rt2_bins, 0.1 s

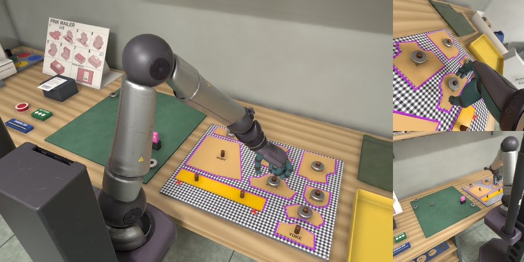R 434 -278 59, 0 0 -100, 28 -96 0, 59, tips 15 10 124, 24 84 125, 6 84 125, -10 42 60, -22 40 54. Base. Camera -260 -371 746, 70 36 -61, 45 -89 -1

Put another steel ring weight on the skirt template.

0 128 150 130 128 127 131 98 128 128 128 128 128 128 128 128 128 128 128 129 128 128 129 128 128 128
